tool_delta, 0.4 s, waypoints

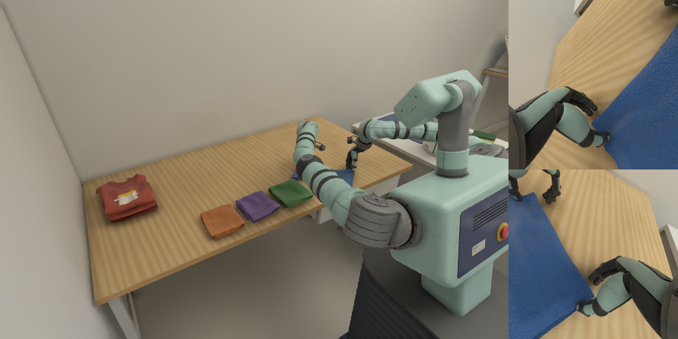R 391 716 1079, -16 91 -38, -5 38 92, 41, tips 13 13 105, 18 66 106, 4 66 105. L 188 716 1145, -25 96 -11, -27 -17 -95, 41, tips 13 -12 104, 17 -66 105, 3 -66 105. Base. Camera 1523, -2 55 84, 100 4 0

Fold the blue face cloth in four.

R500501499500500500499t500500500i500500500m500499500 L499499499500500500499t500500500i500501501m500499500 B500500500
